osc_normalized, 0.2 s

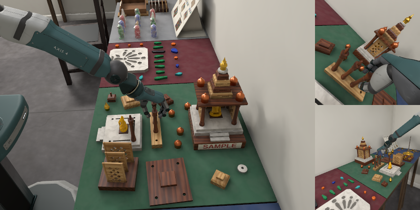R 666 57 114, 0 0 -100, 100 6 0, 27, tips 15 26 124, 24 68 125, 7 68 125. Base. Camera 685 -630 766, -1 75 -66, 100 -2 -4

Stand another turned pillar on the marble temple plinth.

[0.000, 0.002, -0.004, 0.000, 0.000, 0.000, 0.57, -0.001, 0.042, 0.000, 0.000, -0.034, 0.000, 0.000, -0.031, 0.000, 0.000, 0.000, 0.000]
